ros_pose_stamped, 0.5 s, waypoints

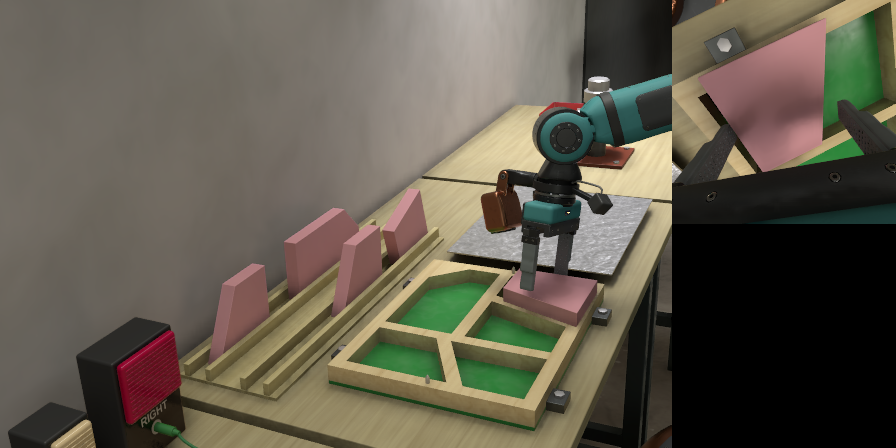R 429 169 65, 6 21 -98, 27 94 22, 110. Base. Camera 220 1420 646, 38 -85 -36, -92 -39 -6
pose: {position: {x: 0.4294, y: 0.1693, z: 0.0649}, orientation: {x: 0.139, y: 0.984, z: 0.107, w: 0.015}}
gripper: {position: 0.1098}
base: {forward: 0.0000, left: 0.0000, turn_left: 0.000}

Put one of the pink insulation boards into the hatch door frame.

pose: {position: {x: 0.4292, y: 0.1738, z: 0.0487}, orientation: {x: 0.127, y: 0.992, z: 0.001, w: 0.000}}
gripper: {position: 0.1100}
